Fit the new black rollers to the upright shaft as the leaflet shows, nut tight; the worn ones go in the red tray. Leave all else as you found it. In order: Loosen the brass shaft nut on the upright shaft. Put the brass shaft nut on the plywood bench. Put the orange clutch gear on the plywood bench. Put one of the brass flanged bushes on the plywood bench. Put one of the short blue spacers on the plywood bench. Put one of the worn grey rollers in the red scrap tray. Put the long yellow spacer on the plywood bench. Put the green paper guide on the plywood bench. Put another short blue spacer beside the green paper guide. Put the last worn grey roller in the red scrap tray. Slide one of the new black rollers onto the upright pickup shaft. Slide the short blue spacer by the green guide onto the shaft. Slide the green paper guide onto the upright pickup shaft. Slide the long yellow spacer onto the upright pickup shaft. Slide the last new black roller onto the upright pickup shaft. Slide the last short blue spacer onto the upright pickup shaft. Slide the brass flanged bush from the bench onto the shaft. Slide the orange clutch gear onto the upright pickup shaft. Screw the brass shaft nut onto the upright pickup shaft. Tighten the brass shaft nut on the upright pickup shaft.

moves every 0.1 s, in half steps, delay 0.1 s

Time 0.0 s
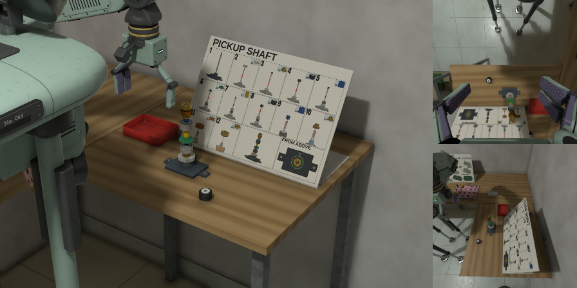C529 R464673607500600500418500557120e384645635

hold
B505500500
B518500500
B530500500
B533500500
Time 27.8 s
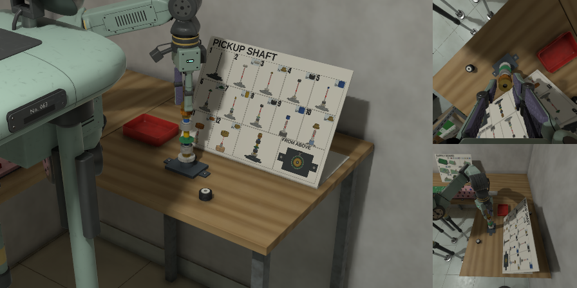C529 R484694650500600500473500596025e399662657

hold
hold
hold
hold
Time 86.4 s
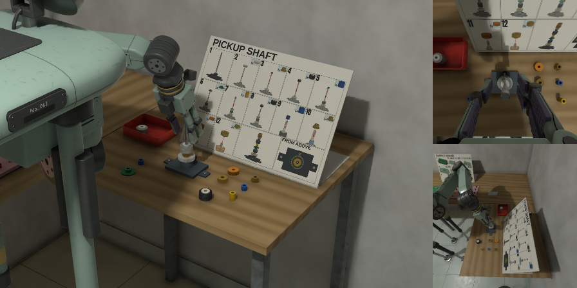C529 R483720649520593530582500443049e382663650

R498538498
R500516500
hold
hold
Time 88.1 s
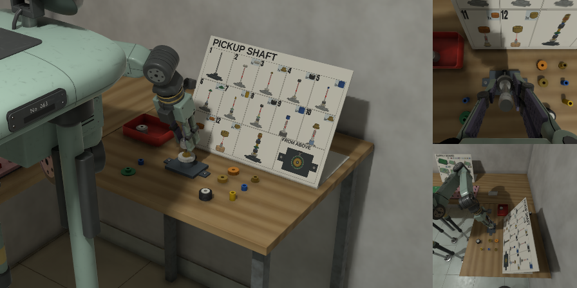C529 R483717649521593530582500443030e382662649

R500406500e505470491
R500406500
R500410500
R498416504
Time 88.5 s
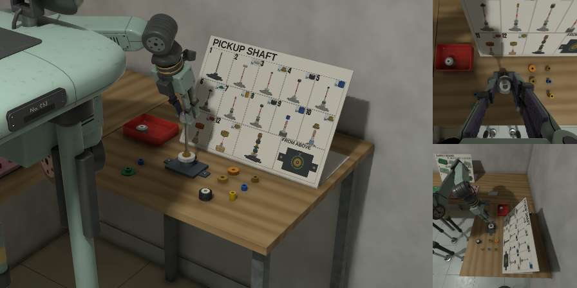C529 R483697649521593530582500443030e383655646

R488432527
R475452555
R465480574
R458502584
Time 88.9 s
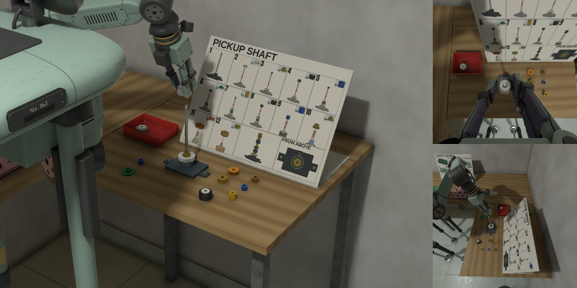C529 R479684659521593529582500443030e380655645

R456524588
R458536586
R461546580
R463552576
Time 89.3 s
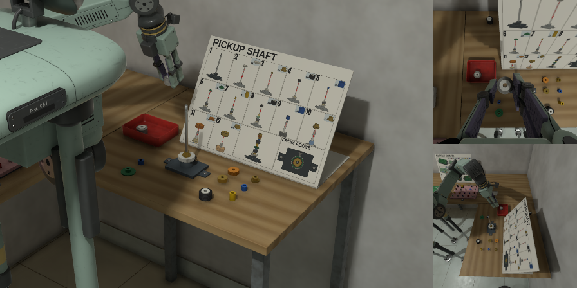C529 R471689675521593529582500443030e374664644

R463558574
R466562569e482550500
R470568563e486552501
R473578555
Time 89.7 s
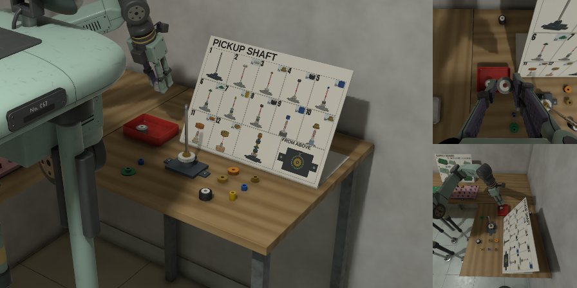C529 R463702691520594529582500443030e370675644

R480586540
R488588525
R495576511
R498554502
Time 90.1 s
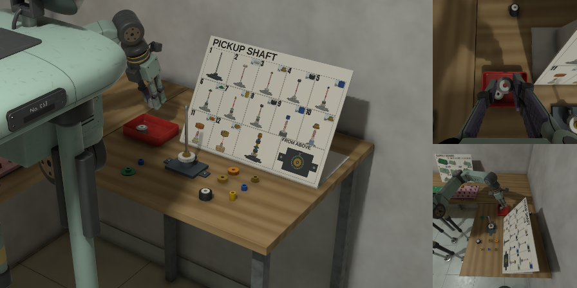C529 R459720699520593529582500443030e367685643

R500528498
hold
hold
hold
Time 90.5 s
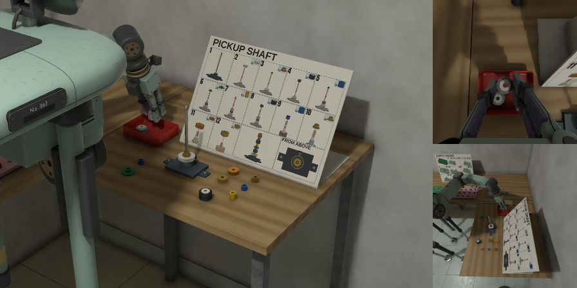C529 R459726699520593530582500443030e366687643

R504524498
R506546495
R506548495
R502536498
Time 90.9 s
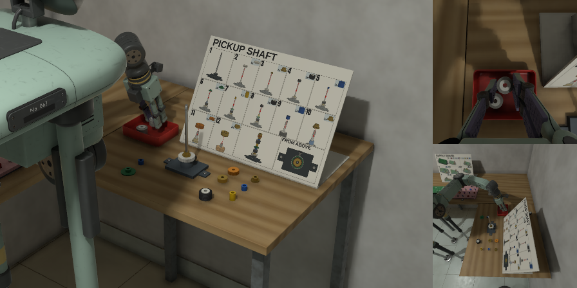C529 R460734698520593530582500443030e366690643

R500518500
hold
hold
R500500500500500500512
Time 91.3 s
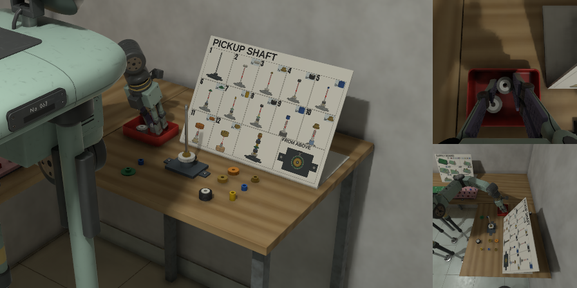C529 R460735698520593530582500443030e366691643

hold
hold
hold
R500496500
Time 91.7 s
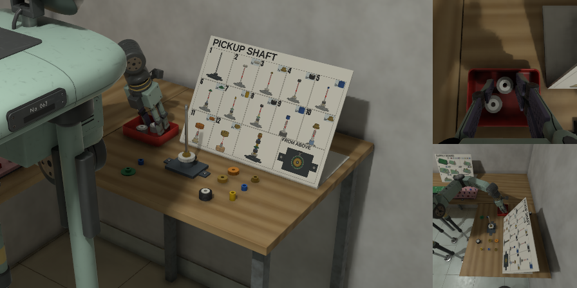C529 R460735698521593530582500443042e366691643

R500476500
R502450502500502500507
R512430517500506500500
R527426534498508500500
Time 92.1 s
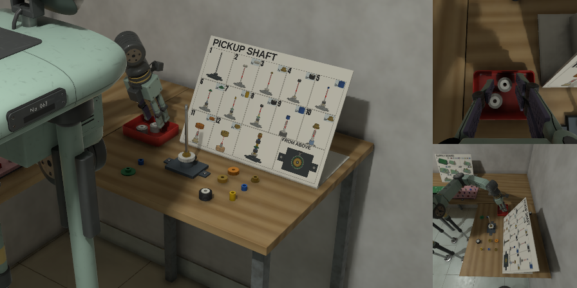C529 R462724700521593529580500441049e368686644

R545442552498512500500
R559466569500514500500
R563488576502514500500
R566496578502514500500
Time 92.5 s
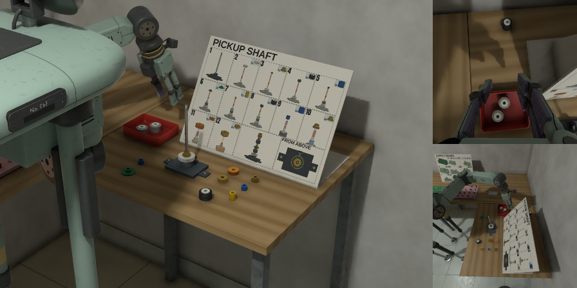C529 R475717715524594526574499433049e382681653

R568500578502514500500
R568502580502514500500
R568504580502514500500
R566508580504514500500
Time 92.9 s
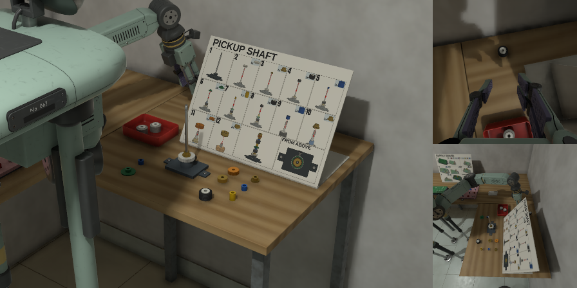C529 R490717732527594522566499425049e402680662

R561524575504514500500
R554542565504514500500
R534554543502510500500
R514552519502506500500
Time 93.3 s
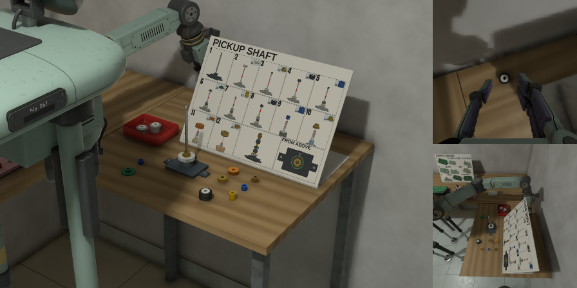C529 R499724743529594520559499420049e421683665

R503536506
R500516502
R498506500502500500500
hold
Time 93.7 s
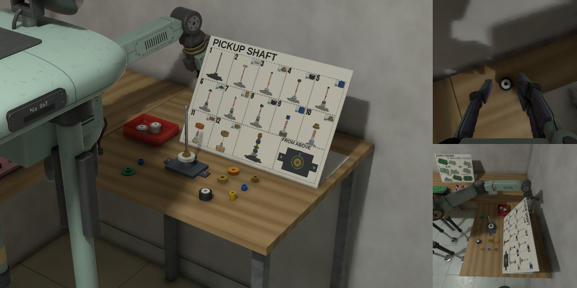C529 R499729743529593521558500419049e420686666

hold
hold
R502516500
R502532498
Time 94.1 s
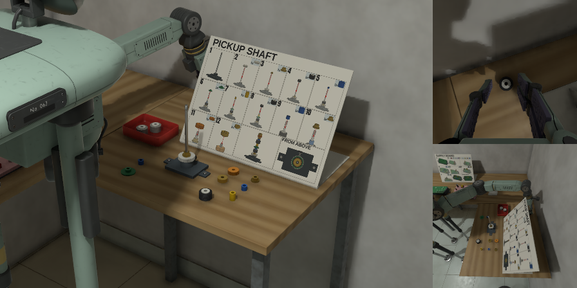C529 R500730743529593521558500419049e420686666

R502536498
R500526498
R500512498
R500504500
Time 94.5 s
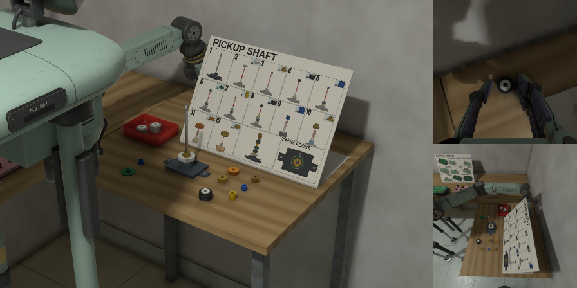C529 R500736743529593521558500419049e419689666

hold
R500500500500500500460
R500500500500500500460
R500500500500500500460
R500500500500500500460
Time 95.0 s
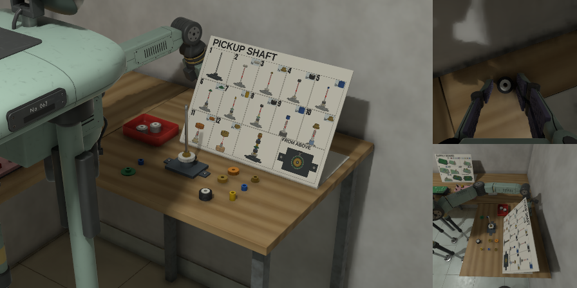C529 R500736743529593521558500419034e419689666

R500500500500500500462
hold
hold
hold
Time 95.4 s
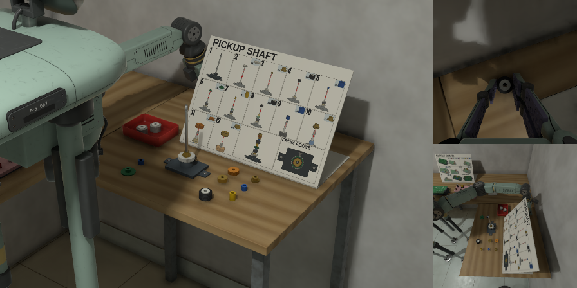C529 R500736743529593521558500419031e419689666

R500484500
R500456500
R493428493500498500500e494472497
R482410480500494500500
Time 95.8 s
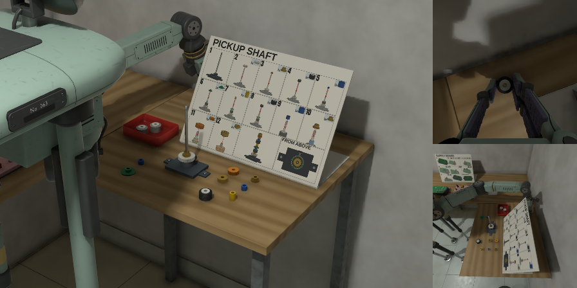C529 R499728742529593521559500419030e419686665

R467406467500492500500
R455414452498492500500
R444422443498492500500
R438434436498492500500
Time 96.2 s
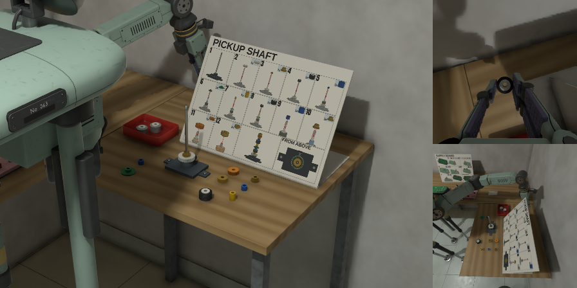C529 R488707731528593524564500424030e406677663

R434440434498490500500
R433442432498492500500
R437440430498492502500
R441442423496490502500
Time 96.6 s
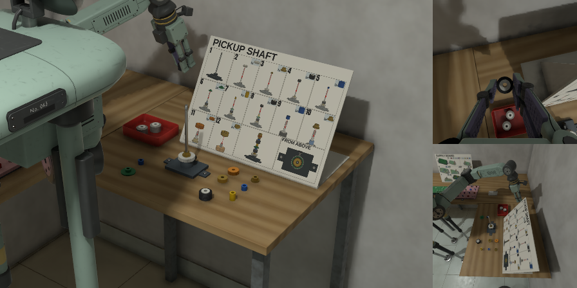C529 R474694716526593526570501428030e389671655

R454448414496490500500
R467458403498492500500e451484466
R486468397498492500500
R506478393496492500500
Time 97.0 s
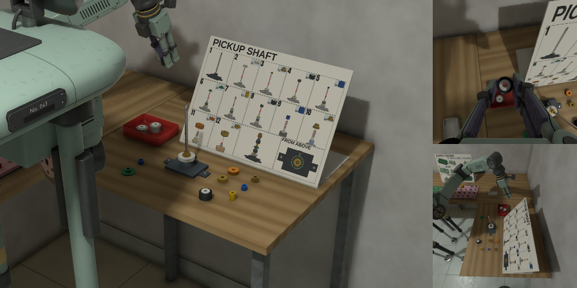C529 R468686698524593528574501433030e378666648

R522488391496492500500
R532496393498492500500
R538500394498492500500
R540500394498492500500
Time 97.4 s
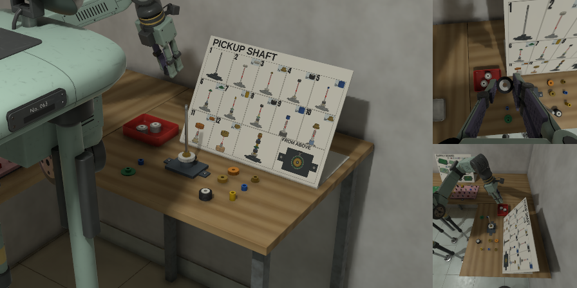C529 R474684675522593529578501437030e377660645

R542502394498490500500
R542504394498490498500
R536514408498494498500
R522528438498496500500
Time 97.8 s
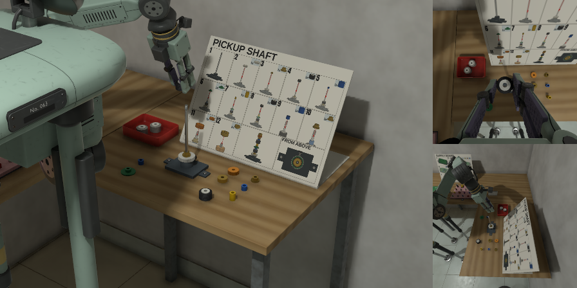C529 R482685654520593531582501443030e382652644

R513530465
R505516487
R502504498498500498500
hold
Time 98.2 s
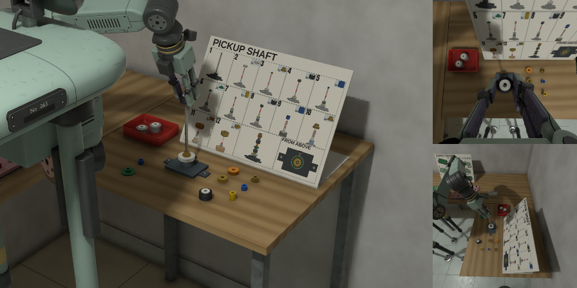C529 R483689649520593530583500444030e384651645

hold
R500502500
R500504500
R500512500
R500518500
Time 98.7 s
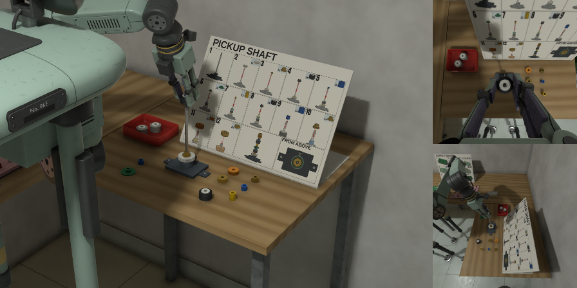C529 R484690649520593530583500444030e384652645

R498514500
R500512500
hold
hold
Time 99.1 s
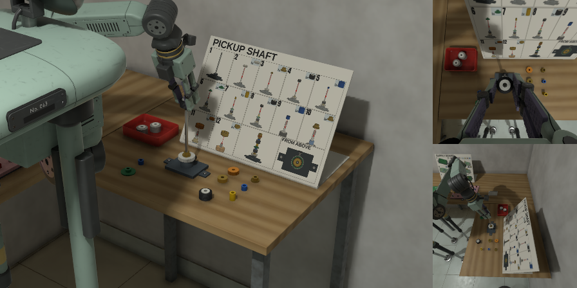C529 R483692649520593529583500444030e383652645

R500524500
R500554500
R500582502
R500596502e498540516
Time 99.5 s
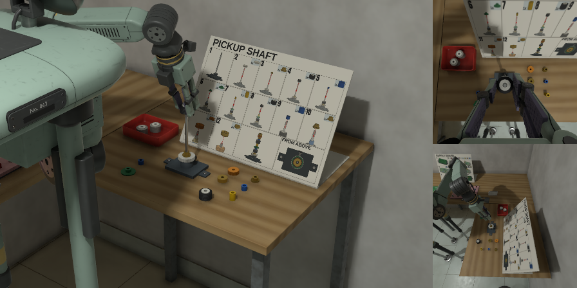C529 R483703649521593530583500444030e382656646

R500600502
R500590502
R500566500
R500542500
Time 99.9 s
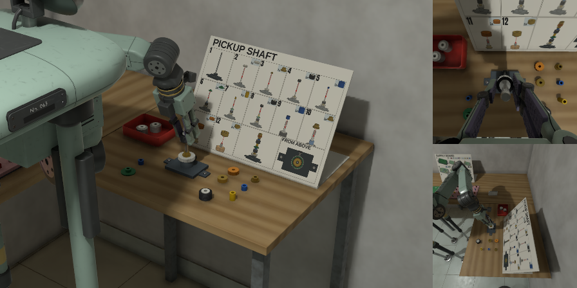C529 R483721649520593530583500444030e382663649

R500518500
hold
R500500500
hold
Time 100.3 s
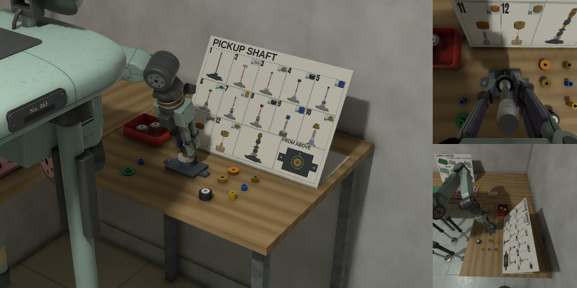C529 R483724649520593530583500444030e382664650

R500500500500500500511
hold
hold
hold
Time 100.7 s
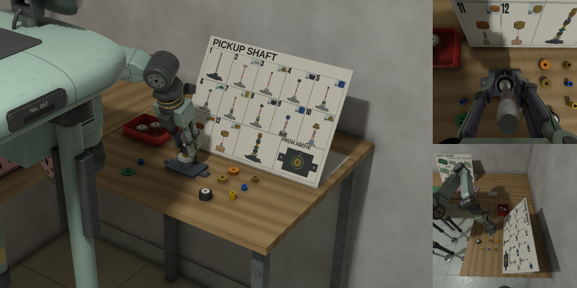C529 R483724649520593530583500444042e382664650

R500496500
R500480500
R500458500
R500436502
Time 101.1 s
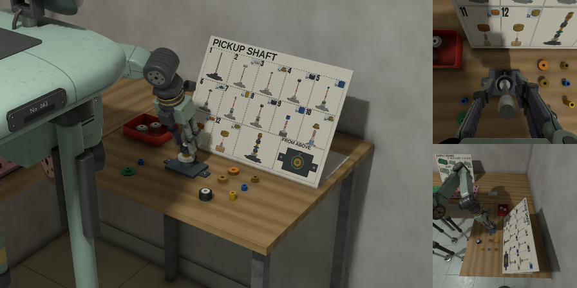C529 R483719649520593530583500444042e382662649

R500420502
R500414500
R502410500
R502412500
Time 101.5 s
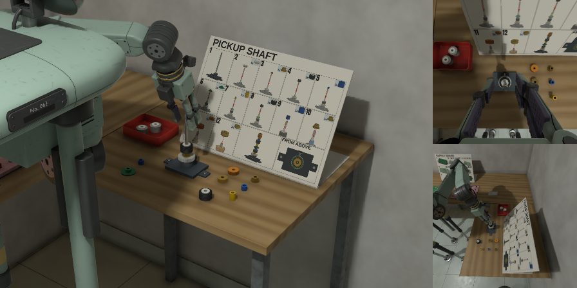C529 R483701649521593530583500444042e382655646

R496420502498500502490
R467436507494500505500
R435454512491500507500
R413488516489500507500e444538477
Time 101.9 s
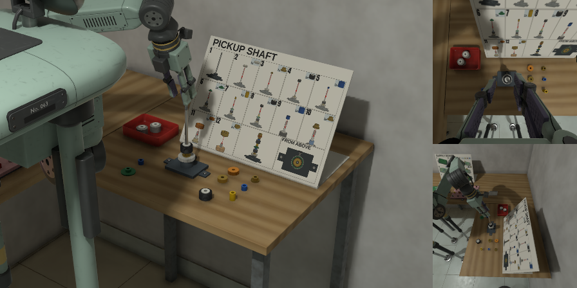C529 R476686650518595526583500444032e379653642

R407526517487500509500
R421562515483500512500
R437588512483500514500
R455604508485500513500
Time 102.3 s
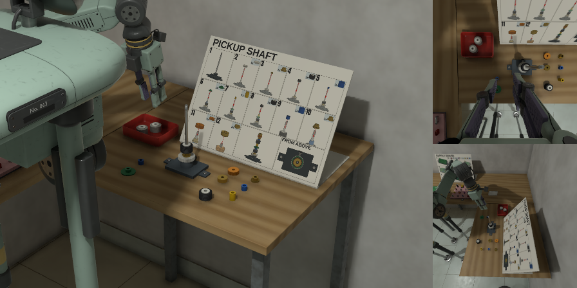C529 R460697653511598515582500443032e367665639

R469608507485498511500
R480610506485498511500
R486610505485500509500
R492594501489500507500
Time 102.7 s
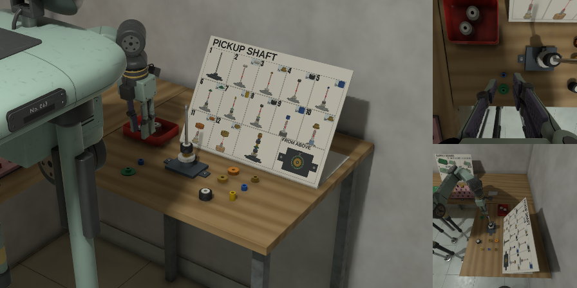C529 R454724655502600502583500444032e365676639

R498574500491500507500e505536514
R500542500e505526510
R500518500e504510504
R500504500
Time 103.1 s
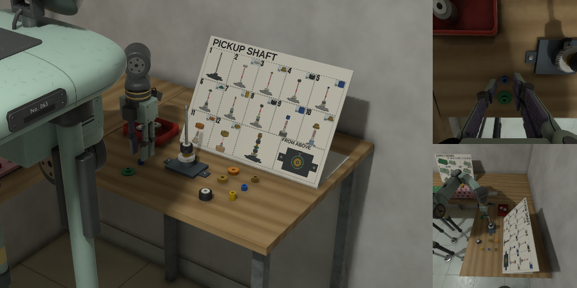C529 R454732655500600500583500444032e365681641

hold
hold
hold
R500516500
R500532500500500500468
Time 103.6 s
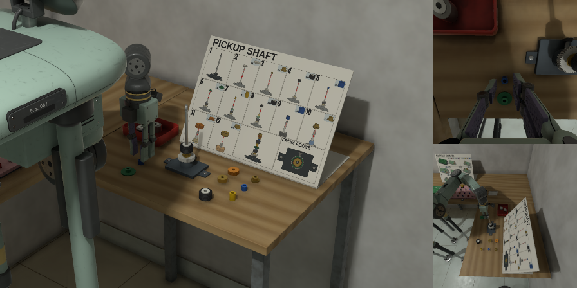C529 R454732655500600500583500444032e365682641

R498526500
hold
R500500500
hold
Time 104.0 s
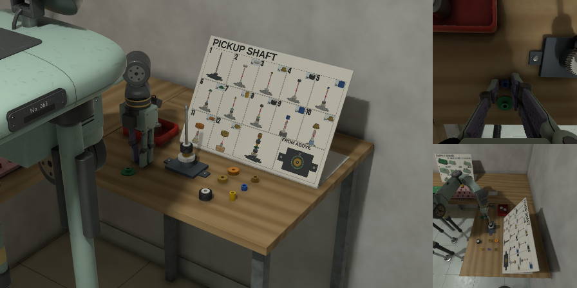C529 R454737655500600500583500444014e365683641

hold
hold
hold
R500496500
